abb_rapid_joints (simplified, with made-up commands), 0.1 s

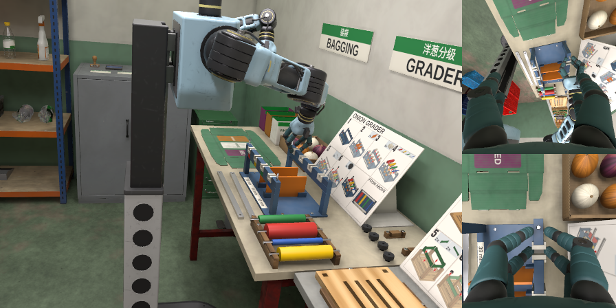R joints 74 -19 -105 46 97 -51 61, 448 227 130, 0 41 -91, 100 2 1, 14, tips 19 -15 131, 19 15 131, -19 16 131, -19 -16 131. L joints 138 101 -122 115 -67 104 12, 334 370 360, -8 -38 -92, 98 -21 0, 112, tips 19 66 131, 19 -66 131, -19 -66 131, -19 66 131. Torso joints 814. Base. Camera -126 -1148 620, 22 91 -35, 98 -20 10
T_ROB_R: MoveAbsJ [73.9,-19.0,-105.1,45.7,97.1,-50.6,60.6], v10, fine, tool0;
T_ROB_R: g_MoveTo 14.4;
T_ROB_R: Set_thumb [18.7,-15.2,131.0];
T_ROB_R: Set_index [18.6,15.4,130.7];
T_ROB_R: Set_middle [-18.6,15.9,131.4];
T_ROB_R: Set_ring [-18.6,-15.7,131.3];
T_ROB_L: MoveAbsJ [138.4,100.5,-122.0,115.4,-66.8,104.1,11.7], v10, fine, tool0;
T_ROB_L: g_MoveTo 111.7;
T_ROB_L: Set_thumb [18.6,66.1,131.0];
T_ROB_L: Set_index [18.6,-66.1,131.0];
T_ROB_L: Set_middle [-18.6,-66.1,131.0];
T_ROB_L: Set_ring [-18.6,66.1,131.0];
Set_torso [813.6];
Set_base [0.0,0.0,0.0];

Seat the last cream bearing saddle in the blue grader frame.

T_ROB_R: MoveAbsJ [73.9,-19.0,-105.2,45.6,97.1,-50.5,60.6], v10, fine, tool0;
T_ROB_R: g_MoveTo 28.1;
T_ROB_R: Set_thumb [18.7,-26.2,131.0];
T_ROB_R: Set_index [18.6,26.4,130.7];
T_ROB_R: Set_middle [-18.6,12.9,127.4];
T_ROB_R: Set_ring [-18.6,-10.7,126.3];
Set_base [-0.2,0.0,0.0];
